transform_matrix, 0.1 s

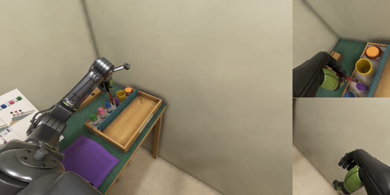R 386 -380 196, -1 -2 -100, 97 24 -1, 42, tips 15 18 124, 21 75 125, 4 75 125, -12 76 122, -28 78 109. L 486 503 150, -1 0 -100, -55 -83 0, 2, tips 15 -36 124, 21 -52 125, 4 -54 126, -13 -48 121, -28 -50 109. Base. Head 30 42. Camera 94 42 609, 64 37 -67, 50 -87 0
right matrix: -0.236 0.972 -0.006 0.386 0.971 0.236 -0.024 -0.380 -0.022 -0.011 -1.000 0.196; gripper: 0.042; thumb: 0.015 0.018 0.124; index: 0.021 0.075 0.125; middle: 0.004 0.075 0.125; ring: -0.012 0.076 0.122; little: -0.028 0.078 0.109
left matrix: 0.832 -0.555 -0.006 0.486 -0.555 -0.832 0.001 0.503 -0.005 0.003 -1.000 0.150; gripper: 0.002; thumb: 0.015 -0.036 0.124; index: 0.021 -0.052 0.125; middle: 0.004 -0.054 0.126; ring: -0.013 -0.048 0.121; little: -0.028 -0.050 0.109
base: 0.000 0.000 0.000
head: 0.525 0.734

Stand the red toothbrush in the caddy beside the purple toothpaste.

right matrix: -0.236 0.972 -0.005 0.386 0.971 0.236 -0.025 -0.380 -0.023 -0.011 -1.000 0.196; thumb: 0.015 0.017 0.124; middle: 0.004 0.076 0.125
left matrix: 0.832 -0.554 -0.007 0.486 -0.554 -0.832 0.004 0.504 -0.008 0.000 -1.000 0.142; gripper: 0.000; thumb: 0.013 -0.043 0.122; index: 0.021 -0.050 0.124; middle: 0.005 -0.048 0.123
head: 0.524 0.734
